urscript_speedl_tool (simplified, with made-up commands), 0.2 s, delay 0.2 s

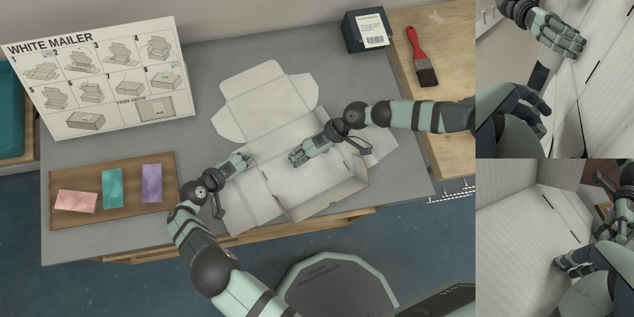R 201 995 326, -5 100 0, -90 -5 -42, 81, tips 14 -15 102, 17 85 105, 5 89 104, -11 90 102. L 4 992 304, 19 88 44, -78 41 -48, 35, tips 13 -5 92, 13 -70 91, 5 -37 62, -8 -34 55. Base. Camera 1006, -1 95 31, 100 1 0

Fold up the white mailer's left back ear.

right: speedl(in_tool([0.000, 0.000, 0.000, 0.00, 0.00, 0.00]), a=5)
right: rq_move(19)
right: set_thumb([0.000, 0.000, 0.000])
right: set_index([0.000, 0.000, 0.000])
right: set_middle([0.000, 0.000, 0.000])
right: set_ring([0.000, 0.000, 0.000])
left: speedl(in_tool([-0.006, -0.030, -0.040, 0.49, 0.02, 0.00]), a=5)
left: rq_move(163)
left: set_thumb([0.000, -0.005, -0.002])
left: set_index([0.000, 0.000, 0.000])
left: set_middle([0.000, 0.000, 0.000])
left: set_ring([0.000, 0.000, 0.000])
set_base([0.000, 0.000, 0.00])
